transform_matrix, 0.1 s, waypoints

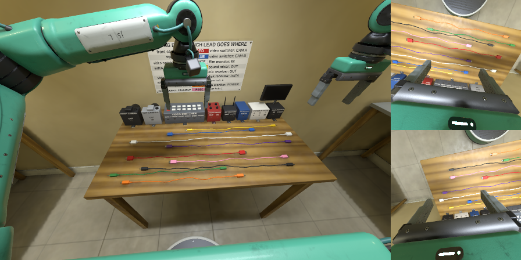R 474 -464 345, 0 0 -100, 0 100 0, 110. L 502 -7 333, 1 0 -100, 0 100 0, 110. Base. Head -4 43. Camera 137 -8 562, 73 -5 -68, -7 -100 0
right matrix: -1.000 0.000 -0.002 0.474 0.000 1.000 0.002 -0.464 0.002 0.002 -1.000 0.345; gripper: 0.110
left matrix: -1.000 0.000 0.006 0.502 0.000 1.000 0.002 -0.007 -0.006 0.002 -1.000 0.333; gripper: 0.110
base: 0.000 0.000 0.000
head: -0.070 0.751

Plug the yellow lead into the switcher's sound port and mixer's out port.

right matrix: -1.000 0.000 -0.001 0.474 0.000 1.000 0.001 -0.464 0.001 0.001 -1.000 0.345
left matrix: -0.996 0.009 0.086 0.518 0.008 1.000 -0.003 0.008 -0.086 -0.002 -0.996 0.317
